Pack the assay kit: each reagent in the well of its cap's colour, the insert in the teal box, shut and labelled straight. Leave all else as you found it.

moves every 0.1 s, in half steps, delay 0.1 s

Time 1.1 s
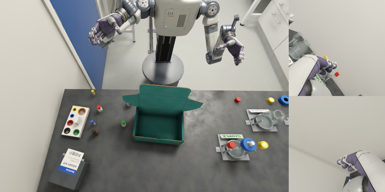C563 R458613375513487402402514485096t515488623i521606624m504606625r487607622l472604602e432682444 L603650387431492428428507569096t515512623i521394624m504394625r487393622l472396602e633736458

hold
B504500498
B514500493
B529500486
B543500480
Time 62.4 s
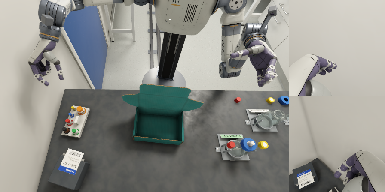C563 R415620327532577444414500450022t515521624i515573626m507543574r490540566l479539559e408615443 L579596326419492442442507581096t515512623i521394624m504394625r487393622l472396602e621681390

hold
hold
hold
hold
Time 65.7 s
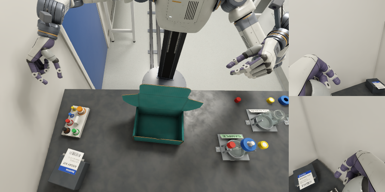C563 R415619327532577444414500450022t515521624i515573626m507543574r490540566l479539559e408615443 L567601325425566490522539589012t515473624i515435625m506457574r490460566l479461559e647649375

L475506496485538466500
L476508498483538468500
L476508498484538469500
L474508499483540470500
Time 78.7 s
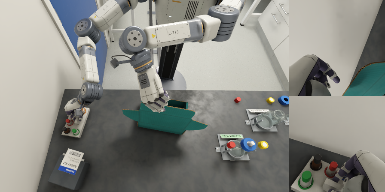C563 R415690314495595469401500515003t515533625i516558626m507543574r490540566l479539559e428637407 L513622305564577493512500599018t515476624i515430626m507456574r490460566l478461559e562590366

Rt500502500i500496499
Rt501511496i502486495m500500498r500500499l500500499
R500500500t502521491i504475489m500500497r500500497l500500497
R500492500t503528487i506470485m500500497
R501482502i505472486m500500497r500500497e494486499
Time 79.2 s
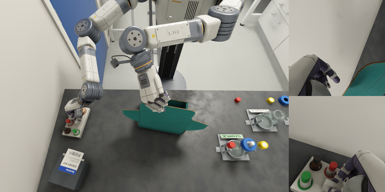C563 R415690314495595469401500515000t515535624i518556626m507543572r490540564l479539557e428637407 L513622305564577493512500599018t515476624i515430626m507456574r490460566l478461559e562590366

R506468508500498500500i504471485m500500497r500500497l501501498
R516460518500494500500t506526489m500500497l501501498
R535458536500488500500m500500497r500500497l501501498
R550464553500482500500m500500497l500500498
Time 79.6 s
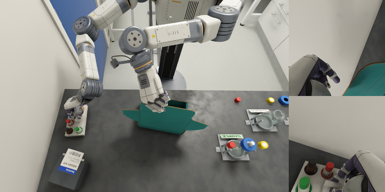C563 R417684316496595469401500512000t513536624i516556626m507544568r490540561l479540555e425634410 L513622305564577493512499599018t515476624i515430626m507456574r490460566l478461559e562590366

R562472566500476500500m500500497r500501497l500500498
R568476571502474499500
R572476573502470499500t507527489m500500497r500501498l500501498e466482561
R574474575502468499500e470482557
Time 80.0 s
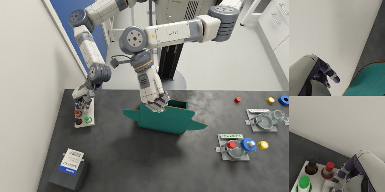C563 R429678329501595469400500497000t513535624i516556626m507544565r490541558l479541552e417632422 L513622305564577493512500599018t515476624i515430626m507456574r490460566l478461559e561590366

R574472572500468500500e474478552
R576470568500466500500m500501499r499501499
R575468564502464499500
R576466558502462499500
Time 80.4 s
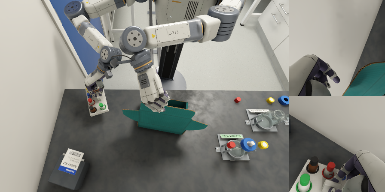C563 R444673343507595469403499474000t515535624i516556626m507544563r490542557l478541551e413628431 L513622305564577493512500599018t515476624i515430626m507456574r490460566l478461559e561590366

R581464552502458499500r500502499
R582464543500456500500
R584464529500456500500
R588466517502456499500
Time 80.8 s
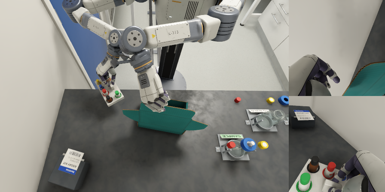C563 R460666354515595473415499448000t515535624i516556626m507545563r490543556l478541551e411626435 L513622305564577493512500599018t515476624i515430626m507456574r490460566l478461559e561590366

R593470500502454499500e508496467
R593476488500454500500e512500456
R592482473499456498500e521506444
R588486464499462498500e526508435
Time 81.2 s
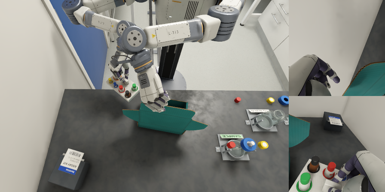C563 R478660354523595480435499424000t515535624i516556626m507545563r490543556l478541551e414626426 L513622305564577493512500599018t515476624i515430626m507456574r490460566l478461559e562590366

R584492452500464500500
R584496445500466500500
R584502439502468499500
R582504436499470498500
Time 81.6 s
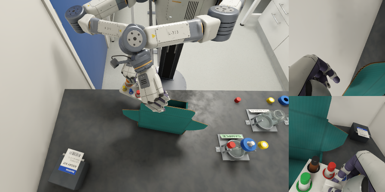C563 R496659345527595487456500410000t515535624i516556626m507545563r490543556l478541551e422629411 L513622305564577493512500599018t515476624i515430626m507456574r490460566l478461559e561590366

R580508433499472498500e550506433
R577510432499476498500
R572512433500478500500
R566512438498480501500
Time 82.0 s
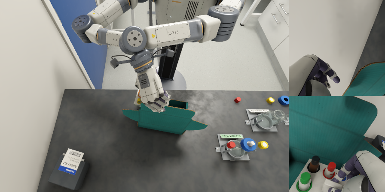C563 R512661332530595492473501404000t515535624i516556626m507545563r490543556l478541551e433630398 L513622305564577493512500599018t515476624i515430626m507456574r490460566l478461559e561590366

R548510451497486500500
R532506469497490500500
R514502485
hold
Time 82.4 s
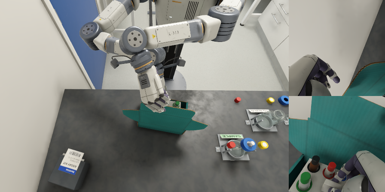C563 R522663324530595495483500401000t515535624i516556626m507545563r490543556l478541551e440631392 L514622305564577493512500599018t515476624i515430626m507456574r490460566l478461559e561590366

hold
hold
R503512500500504500500
R504528499500506500500
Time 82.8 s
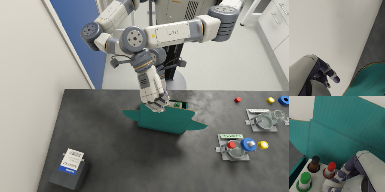C563 R522663323530595494483500402000t515535624i516556626m507545563r490543556l478541551e440632392 L513622305564577493512500599018t515476624i515430626m507456574r490460566l478461559e561590366

R504552499500506500500
R502570499e502528509
R503584500500502500500
R500586500
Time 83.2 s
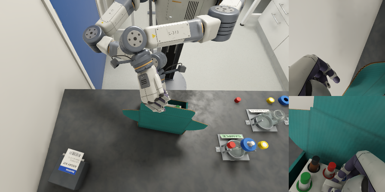C563 R523674323530595494480500402000t515535624i516556626m507545563r490543556l478541551e441638394 L514622305564577493512500599018t515476624i515430626m507456574r490460566l478461559e561590366

R501572502
R500552500
R501532502
R498518501
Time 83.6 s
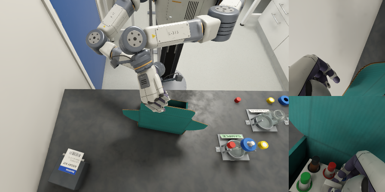C563 R523688323530595494479500402000t515535624i516556626m507545563r490543556l478541551e442644396 L513622305564577493512500599018t515476624i515430626m507456574r490460566l478461559e562590366

R500506500
hold
hold
R500500500
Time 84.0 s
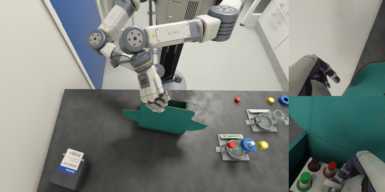C563 R523689323530595493479500402000t515535624i516555626m507545563r490543556l478541551e442644396 L513622305564577493512500599018t515476624i515430626m507456574r490460566l478461559e562590366

hold
Rt503515495i503485494 L502498499498500504500t500499500i500504499
R500498500t499500500i500499500 L506498501498502511500t501494499i501509498m500500498r500500499l501499499e528486487
R500496500t500498500i499502500 L513494500499504518500t500499500i500503499m499500500r500500501l501500500
R500492500t500496500i499504500 L518492501499506528500t500495499i500505499m500500499r500500499l500500499
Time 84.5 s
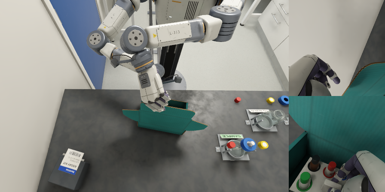C563 R523689323530595493479500402003t515533625i517557626m507545563r490543556l478541551e442644396 L514621305560579491513501599012t515473623i516436625m507456573r490460566l479461559e567588364

R500478500t501491499i499511499m500500502r500499502l500499501 L518490504499508538500t500502501i499496501m500500501r500500501l500500501
R500456500m500497504r500496504l501497503 L518490507498508544500
R496440505t500497500i499507500m500499507r500499505l500498505e488468494 L514490509496508545500
R489434516499500498500m500500504r500499503l500499503e480468503 L509492508496508545500
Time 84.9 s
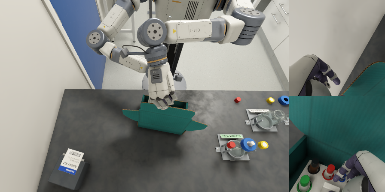C563 R523683323530595493479500402015t516525624i515567625m507543566r490541559l479539553e441641395 L516620306537592487517507598014t515474624i515433625m506456574r490460566l479461560e585588357

R474448532494498495500m500500503r500501504l500500502e460478527 L504492509497508542500
R458468554490498493500m500500502l501500502e439490556 L502496509498508544500
R446490565486496491500i500499499r500501503 L503498508498508544500
R444500569484496489500m500500502r500500502l501500502 L505500504498508544500
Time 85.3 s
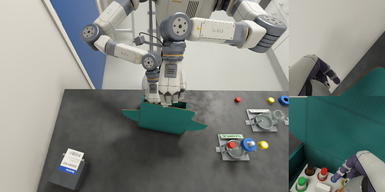C563 R517674331533594489480495402014t515526624i515568626m507543570r490541563l479539557e431638404 L516619308507598482519516597015t515475624i515433625m506456574r490460566l479461560e600594354

R445506564480496487500i500499500m499500502l500500502 L509500498497510542500
R444508559479496486500m499500502r500499501 L514506495498510544500
R449510548480494487500m500500502r500499501l500500502 L518508491498508544500
R458510534486496491500 L522512486497508542500e576552505
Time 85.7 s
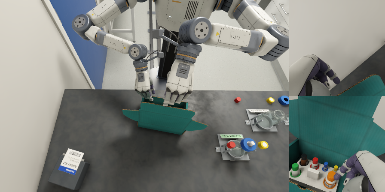C563 R506675342542588478482484403014t515526624i515567626m506543572r490541565l479539559e418639425 L517619307477595481519524595015t515475624i515433625m506456574r490460566l479461560e615604353

R474508519491496494500m500501502r500499501 L522510486496508535500
L520510487498506527500
R498502501499500498500 L513506490500504517500
hold
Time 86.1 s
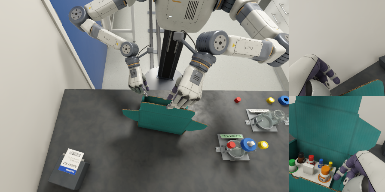C563 R501676346546585474483479404014t515526624i515567626m506543574r490540566l479539560e416638431 L520621305455587480517531594015t515475624i515433625m506456574r490460566l479461560e625611355

hold
hold
hold
R502508496t499505500i500494500 L499510498t500494500i500505500
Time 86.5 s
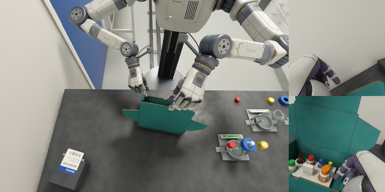C563 R501676346546585473483479404014t515526624i515567626m506544574r490540566l479539560e416638431 L520621305453586480517531594015t515475624i515433625m506456574r490460566l479461560e626611355

R504516495 L496520498
R507528492t500505500i501494500 L494530499i500505500
R510532493t501504500i501494500 L494532499t500496500i501505500
R512530493t500504500i500494500 L497530500t500496500i501505500
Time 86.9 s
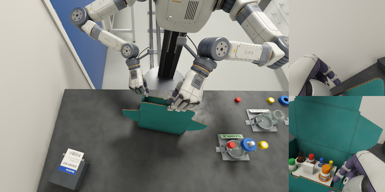C563 R502680345546585473483479404006t515532624i516561626m506544574r490540566l479539560e417641430 L520625304454586480517531594007t515469624i515438625m506456574r490460566l479461560e625614355

R511524494t500504500i500494500 L500526500t500496500i501505500
R509514496t500504500i501493500 L500514500t499496500i500505500
R503506498t500504500 L500506500t499496500i500505500
Rt500504500 Lt500495500i501505500
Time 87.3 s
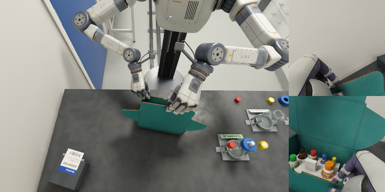C563 R504684344546585473483479404000t515536624i516554626m506544574r490540566l479539560e419644429 L519629304453586480517531594000t515464624i516444626m506456574r490460566l479461560e625616355

Rt500501500 Lt500495500i500505500
Rt501510497i502488496m500500499r500501499l500500499 L501500502498500501500t501496498i501505498r500500499
Rt502520492i504478490m500500497r500500497l501500497 L502502506496500501500t502486494i503516493m500500498r500500497l500500498
Rt503527487i506471484 L503504518488500501500t503475489i505524488m500500497l501500497
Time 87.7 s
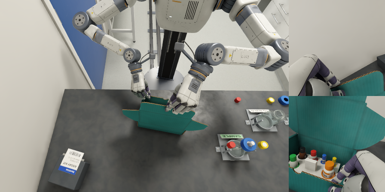C563 R504684344546585473483479404000t516538624i517552626m506544574r490540565l479539559e418644429 L519629304453586480517531593000t515463625i517448626m506456574r490460566l479461560e626617355

Ri505472485m500500497r500500497l501501497 L506508528481500504500t503469486i504524487m500500497r500500497
Rm500500497r500500497l501500497 L506512535475500506500i504522487m500500497r500500497l501499497
Rt502526488i506472485m500500497r500500497 L509518538472500506500t503473487i505525486m500500497r500500497e523528510
Rm500500497r500500497l500500498e498492497 L509524538471500504500t502475488m500500497r500500497l500500498
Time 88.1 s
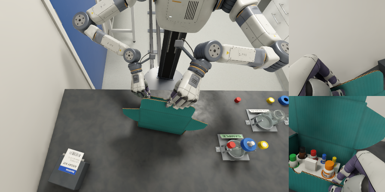C563 R504684344546585473483479404000t516540624i517551625m506544570r490540561l479539555e419644429 L520630310451581468516544588000t516459624i517448625m506456570r490460562l479460556e630621357

L506532535471500504500t502476489m500500497r500500497l500500498
Ri506471485m500500497r500501497l500500498 L506540528472498506500
L505548524474498505500t502477489m500500497r500499497l500499498
Rm500500497l500501498 L505558516475500504500
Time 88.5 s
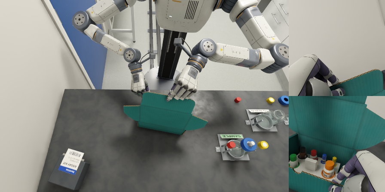C563 R504684344546585473483479404000t516540624i517552626m506544566r491540558l479539553e418643429 L522632317448570452513563577000t516457623i516446626m506456567r490460559l479460553e633630360

L503566510474500502500m500500497l500499498
Rm500501498r499501499 L500570503475500504500e506558521
L499566498475498504500t502480490m500499498r499499499l500499499
Rm500501499r499501499l500501499 L500550497478500504500t503476488
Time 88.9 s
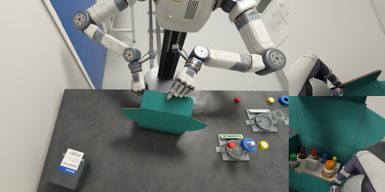C563 R504684344546585473483479404000t516540624i517551626m506544564r490541557l479540552e418643429 L522641320446558439511577563000t515458623i516445626m506456564r490459557l478459551e635641364

L500538500484500502500t504474487i505528486r500499499
L500528497493500500500t504475488i505527487r500498499
Rr500502499l500501500 L499520496
hold
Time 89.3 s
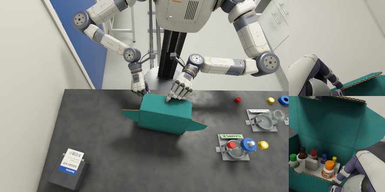C563 R504684344546585473483479404000t516540624i517551626m506545563r490542556l478541551e418643429 L522645320444549433509584554000t515459623i517445626m506455563r490457556l478458551e635645366

hold
hold
hold
R499502496 Lt506475487i505528486
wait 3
L500518493509500496500t503486495i502514495
L500524493514500495500t500499500i500500501
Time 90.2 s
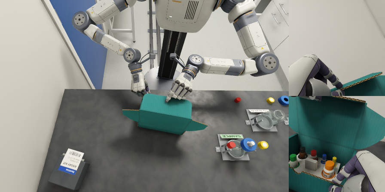C563 R504684344546585473483479404000t516540624i517551626m506545563r490543556l478542551e418643429 L522645320444549433509584554000t515460623i517445626m506455563r490457556l478458551e635645366

L500530493518500494500t500502500i500498500
L498534494521500494500t501503500i500498499
L498530494521500494500t501509500i499492498m500501503r500501502l500501501
L498532494521500494500t502510499i499488497m500501507r500504504l500500503
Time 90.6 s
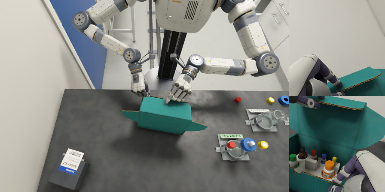C563 R504684343546585473483479404000t516540624i517551626m506545563r490543556l478542551e418643429 L522650320445557439511578562004t514467624i516441627m506455563r490457556l478458551e635645366

L498530491521500494500t501510499i498488495m500501507r500501505l500501503
L497530490521498494500t500504500i498492496m500500505r500501503l501502506e494488492
L499526488519498496500t500499501m500500505r500499504e496484491
L499524488518500497500i499502500r500500504l500500503e495488494
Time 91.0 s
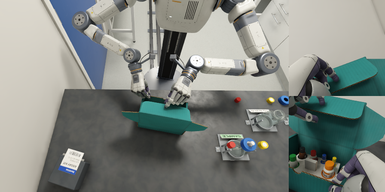C563 R504684343546585473483479404000t516540624i517551626m506545563r490543556l478542551e418643429 L522655319447566446513569571020t515475624i514425623m506456570r490459561l478460556e634643364

L501520492515500496500i500505500l500500502
L503514500512500496500i501507501m500500501r500500502
L508500531i501507501
L512490563i500506502r500501501l501500501
